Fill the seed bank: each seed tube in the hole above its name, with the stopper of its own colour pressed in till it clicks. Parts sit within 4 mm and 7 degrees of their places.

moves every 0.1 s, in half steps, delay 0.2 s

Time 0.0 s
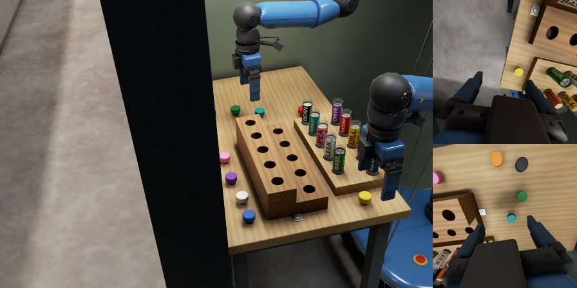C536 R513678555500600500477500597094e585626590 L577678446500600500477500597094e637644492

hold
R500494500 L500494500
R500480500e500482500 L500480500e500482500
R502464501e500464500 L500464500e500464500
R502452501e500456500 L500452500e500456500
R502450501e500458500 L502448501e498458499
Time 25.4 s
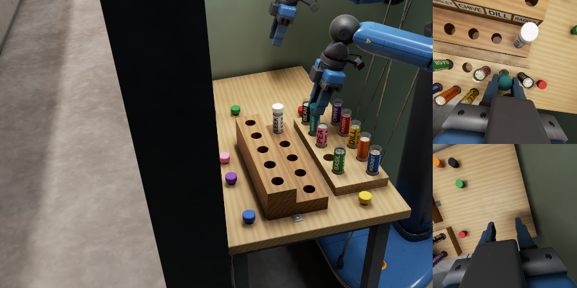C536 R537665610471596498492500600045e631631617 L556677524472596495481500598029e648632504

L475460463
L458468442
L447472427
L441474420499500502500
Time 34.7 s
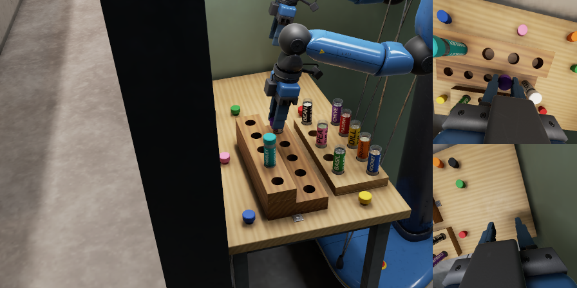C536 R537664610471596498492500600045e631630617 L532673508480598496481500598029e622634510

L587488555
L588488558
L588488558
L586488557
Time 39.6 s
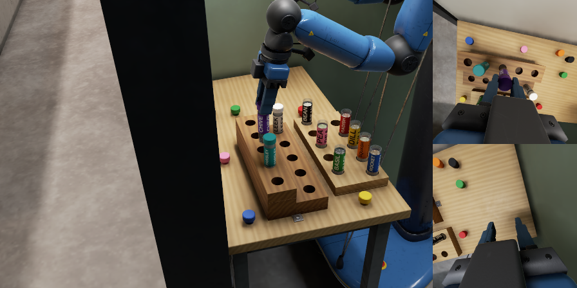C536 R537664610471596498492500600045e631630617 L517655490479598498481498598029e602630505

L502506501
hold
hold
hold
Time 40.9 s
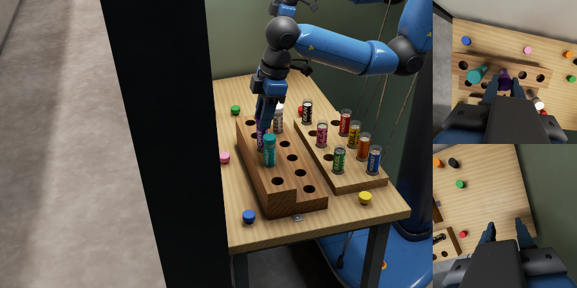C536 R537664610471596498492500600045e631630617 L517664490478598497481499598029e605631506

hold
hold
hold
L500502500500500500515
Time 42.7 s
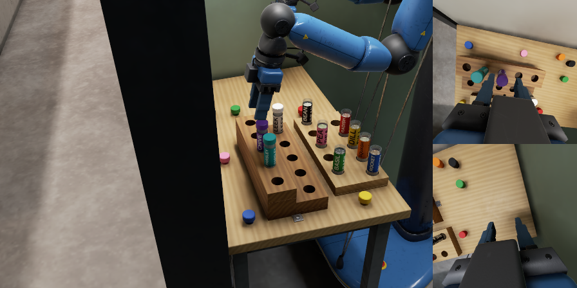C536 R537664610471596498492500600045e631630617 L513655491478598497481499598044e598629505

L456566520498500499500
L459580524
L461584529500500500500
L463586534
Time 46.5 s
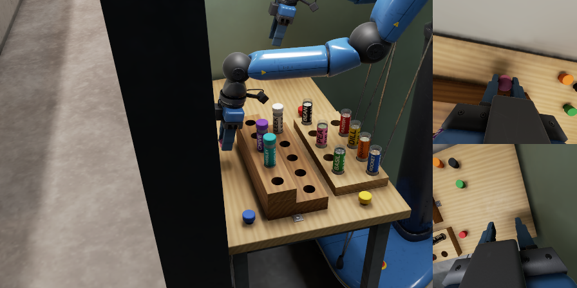C536 R537664610471596498492500600045e631630617 L494686507480598496481500598029e586624510

L551462503
L573472503
L592478505
L600482506
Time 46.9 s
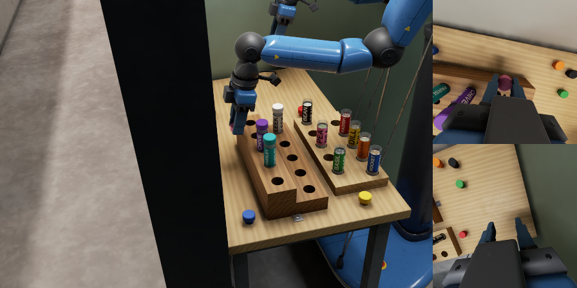C536 R537665610471596498492500600045e631630617 L503677507480598496481500598029e593627510

L602482505
L602482505
L602482505
L602482505
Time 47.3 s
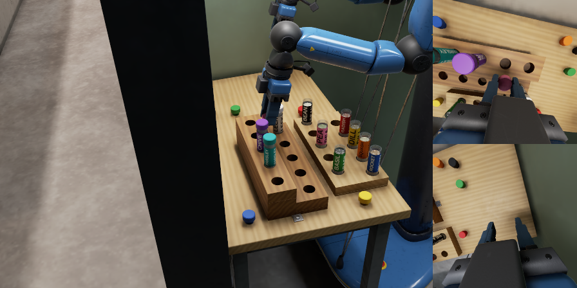C536 R537664610471596498492500600045e631630617 L528672508480598496481500598029e617634510

L601484505
L590486504
L576492505
L557512503
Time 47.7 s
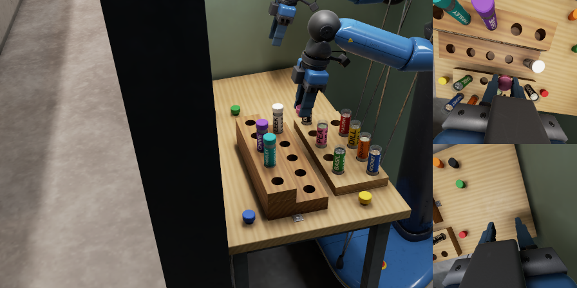C536 R537664610471596498492500600045e631630617 L549668510480598496481500598029e638634510

L539528502
L520528500
L506524501
L502516501
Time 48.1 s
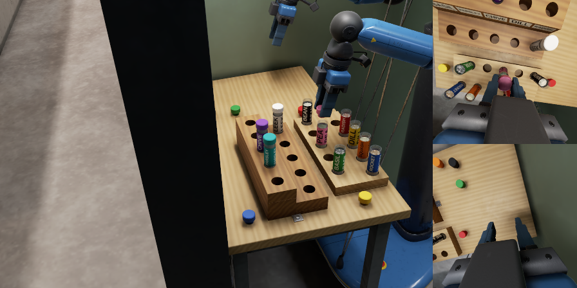C536 R537664610471596498492500600045e631630617 L559672510480598496481500598029e648632509

L500508500
hold
hold
hold
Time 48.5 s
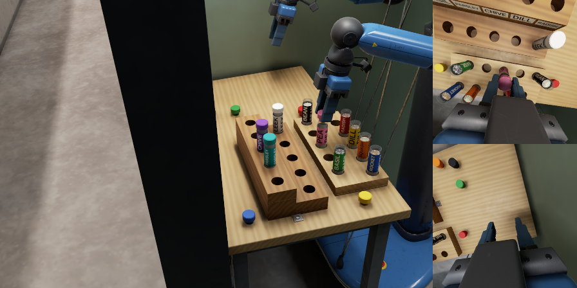C536 R537664610471596498492500600045e631630617 L559675510480598496481500598029e649632509

L500502500
L498508499
L498512499
L500514500
L500520500
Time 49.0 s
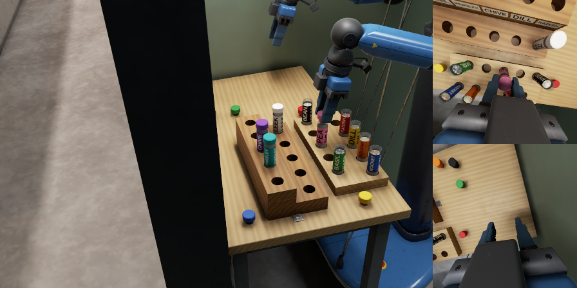C536 R537664610471596498492500600045e631630617 L559676510480598496481500598029e649632509

L500524500
L503522499
L503530499
hold
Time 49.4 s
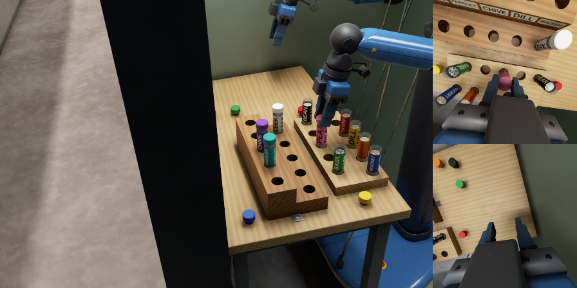C536 R537664610470596498492500600045e631630617 L559678510479598496481500598029e650632509

L503528499
hold
hold
L503500499
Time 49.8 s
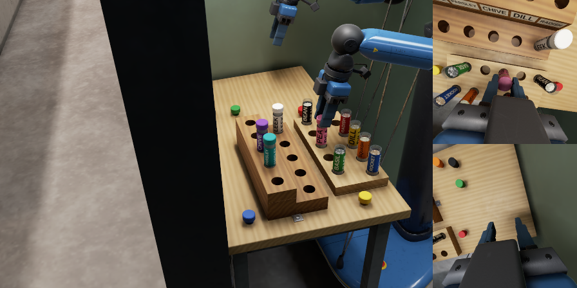C536 R537664610470595497492500600045e631630617 L558679510478597496481500598029e650632509

L503472499
L499446497
L498436495
L490446483
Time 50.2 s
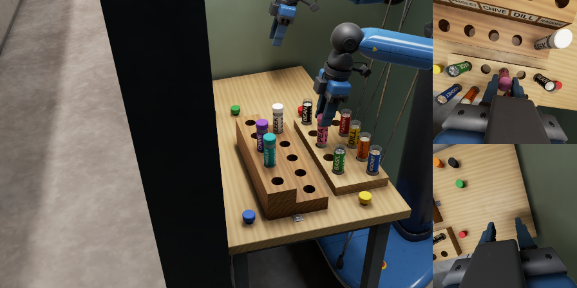C536 R537664610471596498492500600045e631631617 L559675510480598496481500598029e649632509

L481462468
L466476448
L456486431499500502500
L450490419
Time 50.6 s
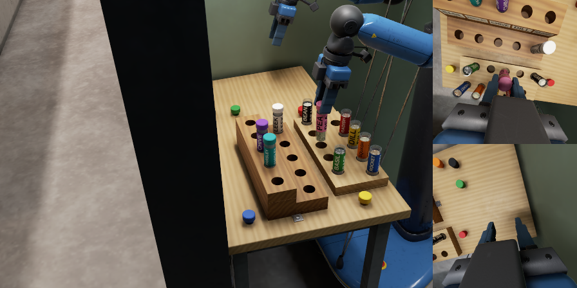C536 R537664610470596498492500600045e631630617 L556664504480598497481500598029e641634511

L452492420499498502500
L459494430
L466498442499500502500
L475512458
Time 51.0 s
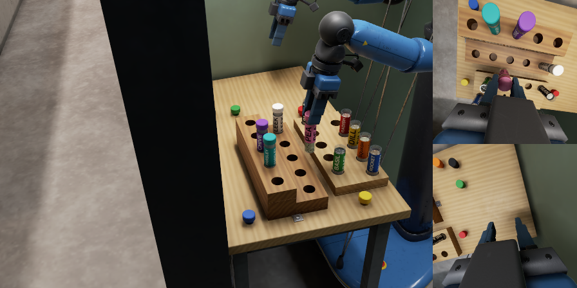C536 R537664610471596498492500600045e631630617 L545662487479598497480499598029e627635510

L482526472499500502500
L491528485
L498520495
L500512500
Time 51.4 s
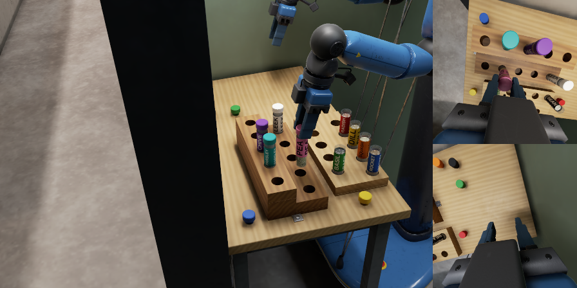C536 R537664610471596498492500600045e631630617 L540666479478598497480499598029e623634508

L502506501
hold
L500500500
hold
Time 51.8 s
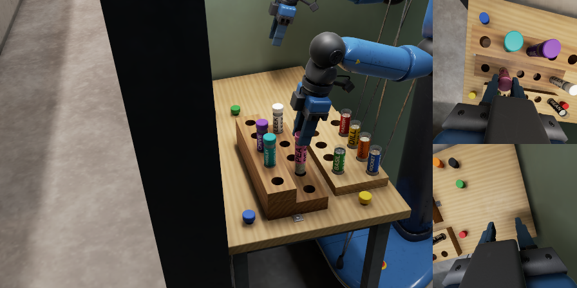C536 R537664610471596498492500600045e631630617 L540669478478597497480499598029e624634508

hold
L500504500
L500508500
L500512500
L502516501
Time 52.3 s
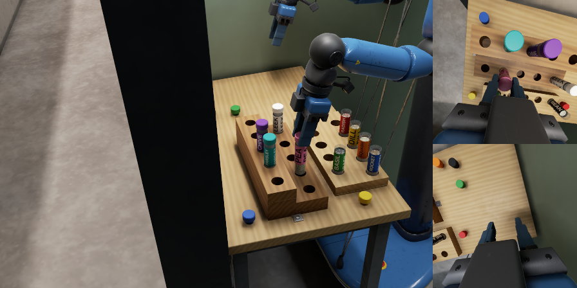C536 R537664610471596498492500600045e631630617 L540670478478597497480499598029e624634508

L502524501
L500532500
L500528500
L500520500
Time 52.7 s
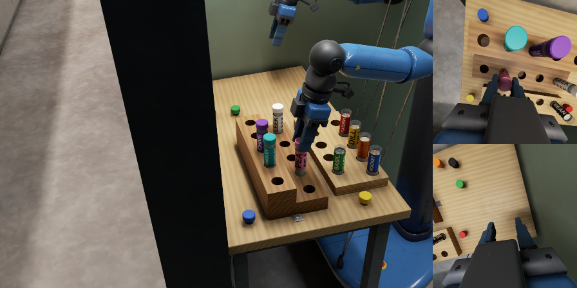C536 R537664610471596498492500600045e631630617 L540674478478598496480499598029e625634509

hold
L502502501
hold
hold
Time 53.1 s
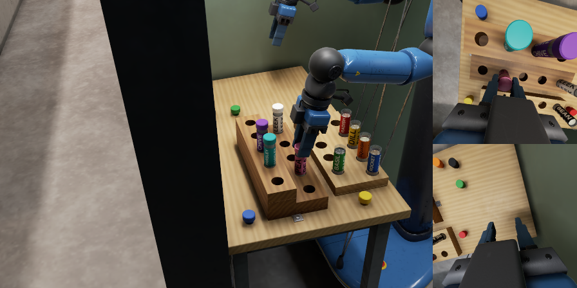C536 R537664610471596498492500600045e631630617 L540677478478597496480499598029e626634509

L500502500501500498515
hold
hold
hold
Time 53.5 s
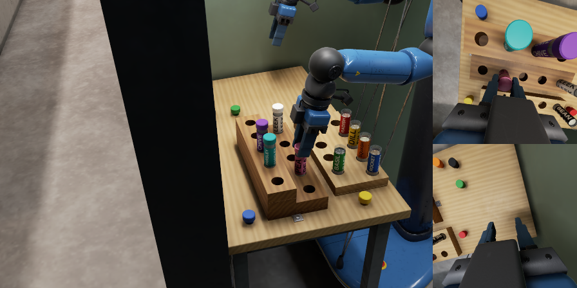C536 R537664610471596498492500600045e631630617 L540677478478597496480499598029e626634509

hold
hold
L500498500
L500486500
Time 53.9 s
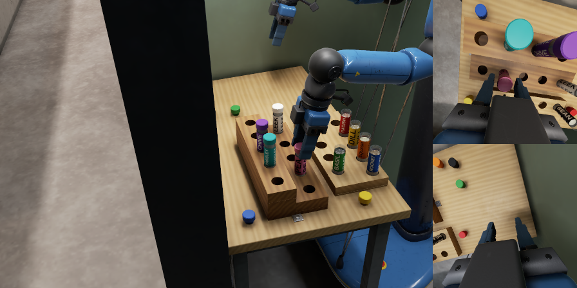C536 R537664610471596498492500600045e631630617 L540678478478598497480499598044e626634509

L501470498
L500454496
L498448488500498500500
L493460471501496498500
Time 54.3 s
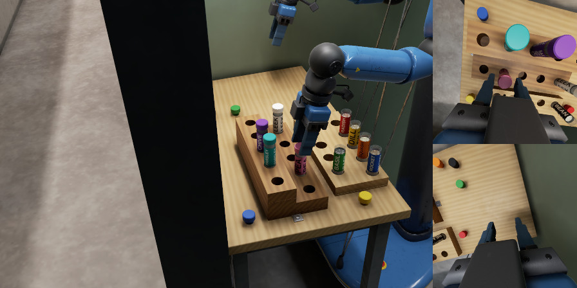C536 R537664610471596498492500600045e631630617 L540672478478598497480499598044e624634509

L488476451502492496500
L480502437502490496500
L470522428500488496500
L458534427500484496500
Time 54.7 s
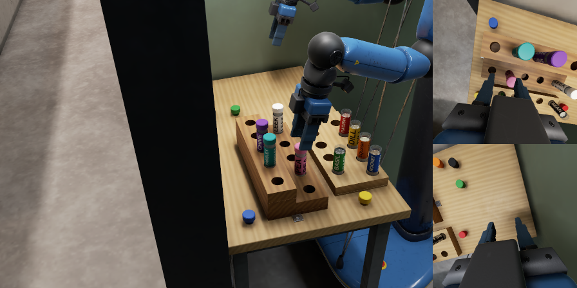C536 R537664610471596498492500600045e631630617 L537667468480598496475499597044e617634504

L445538432500482496500
L432538442501484494500
L422536455501484494500
L420532469502484496500
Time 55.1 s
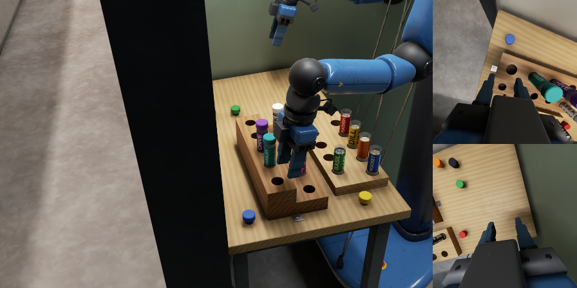C536 R537664610471596498492500600045e631630617 L527674455484599495465499594044e607631498

L425532482501486498500
L438536493499490497500
L455542498498494499500
L473550501499496502500
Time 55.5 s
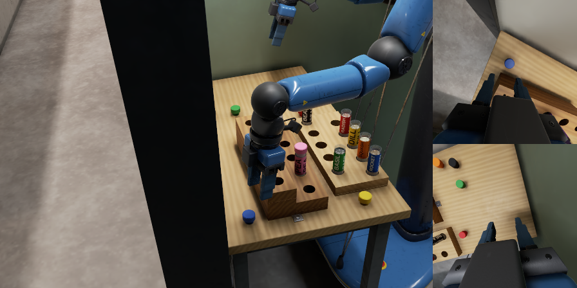C536 R537664610471596498492500600045e631630617 L511682448489599495454500589044e590623489

L488554502
L497540503
L499524502500500500500
L499514502
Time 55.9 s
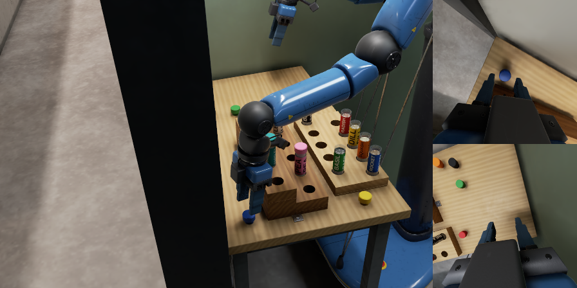C536 R537664610471596498492500600045e631630617 L505693448489599494452500588044e582618487

L500506500
L500502500
hold
hold
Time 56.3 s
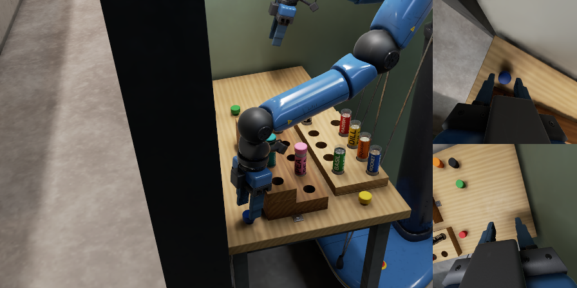C536 R537664610471596498492500600045e631630617 L505695448489599494452500588044e581618486

L500510500
L500522500
L500526500
L500524500
L502518501
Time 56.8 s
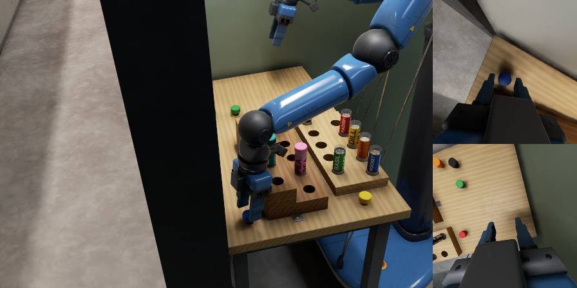C536 R537664610471596498492500600045e631630617 L505698448489599494452500588044e580616486

L502510501
hold
L500500500
L500500500500500500476
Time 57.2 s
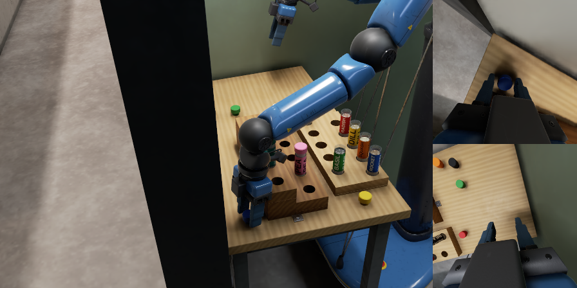C536 R537664610471596498492500600045e631630617 L505702448489599494452500588044e579616485

hold
hold
hold
hold
hold
